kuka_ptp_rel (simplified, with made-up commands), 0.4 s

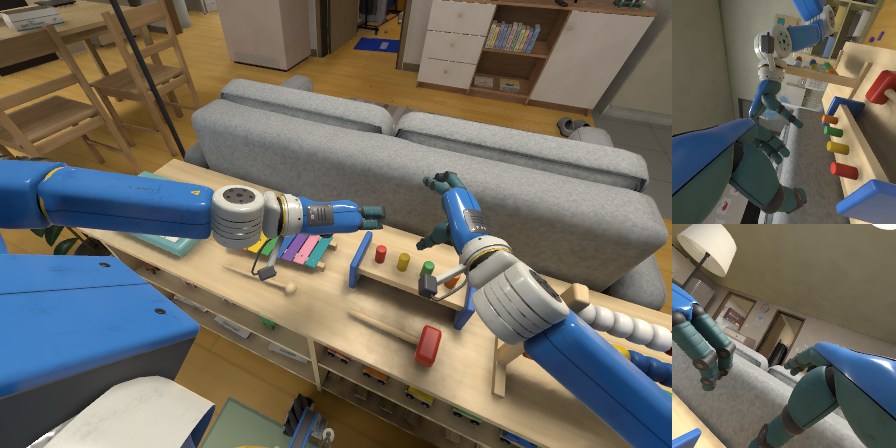R joints 31 38 -44 134 -6 -60 69, 529 13 222, 54 46 -70, 74 13 66, 96, tips 15 -12 123, 21 106 124, 4 106 125. L joints 41 88 -59 140 -3 -15 48, 482 122 194, 67 -24 -71, -16 88 -45, 48, tips 15 -16 124, 21 -78 125, 4 -78 125. Torso joints 373. Camera 134 30 586, 63 25 -74, 37 -93 0

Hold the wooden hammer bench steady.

R: PTP_REL {A1 6.34, A2 -1.74, A3 -9.10, A4 -3.88, A5 0.71, A6 -2.13, A7 -7.84}
L: PTP_REL {A1 22.44, A2 -3.40, A3 -27.14, A4 0.51, A5 11.18, A6 -7.20, A7 -26.55}
L: GRIP(48.0)
